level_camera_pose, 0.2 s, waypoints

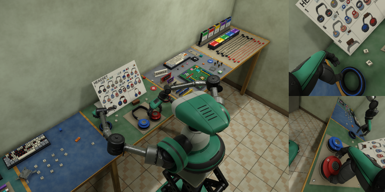R 80 1376 1227, 1 100 0, -89 1 -46, 72, tips 15 3 124, 23 90 126, 6 90 125, -10 40 66, -22 39 60. L -321 1364 1163, 0 100 0, 46 0 -89, 30, tips 15 -25 124, 23 -69 125, 7 -69 126, -10 -40 66, -21 -39 60. Base. Camera 1426, 0 70 72, 100 0 0
R520844557501600500411501454072t500500500i500500500m500500500r500500500l500500500 L420841541500600500546500411030t500500500i500500500m500500500r500500500l500500500 B500500500

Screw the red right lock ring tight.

R520844557501600501442501418072 L420841541500600500547500411029i501500500m500501500r499500500
